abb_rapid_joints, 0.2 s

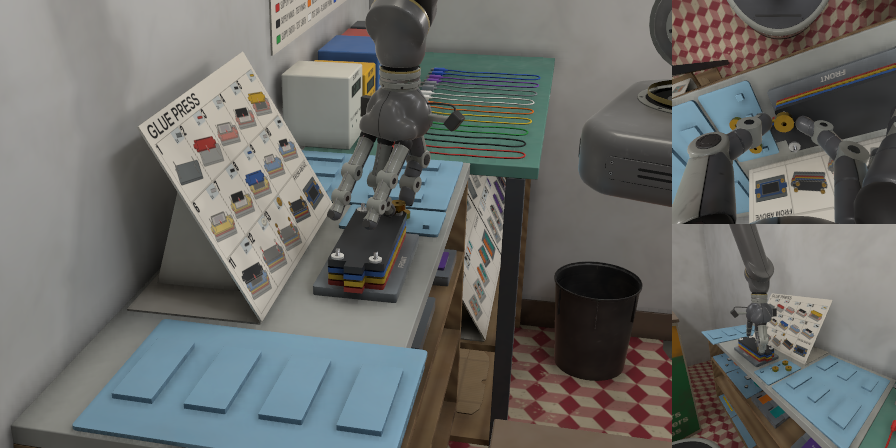R joints 4 30 8 128 -17 26 -81, 471 27 80, 0 0 -100, 6 100 0, 29, tips 0 -27 176, 30 124 157, 0 25 178, -30 124 157. Torso joints 853. Base. Camera -162 1225 616, 49 -78 -39, -85 -52 -1
MoveAbsJ [3.5,29.9,7.9,128.0,-16.6,26.1,-80.7], vmax, fine, tool0;
g_MoveTo 29.4;
Set_thumb [0.0,-27.4,176.0];
Set_index [30.3,124.3,157.1];
Set_middle [0.0,25.3,177.8];
Set_ring [-30.3,124.4,157.1];
Set_torso [853.2];
Set_base [0.0,0.0,0.0];

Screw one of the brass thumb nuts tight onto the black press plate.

MoveAbsJ [8.5,30.3,13.3,127.9,-23.5,26.9,-101.2], vmax, fine, tool0;
g_MoveTo 29.6;
Set_thumb [0.0,-27.1,175.9];
Set_middle [0.0,24.8,177.8];
Set_ring [-30.3,124.7,156.9];
Set_base [-0.1,0.0,0.0];
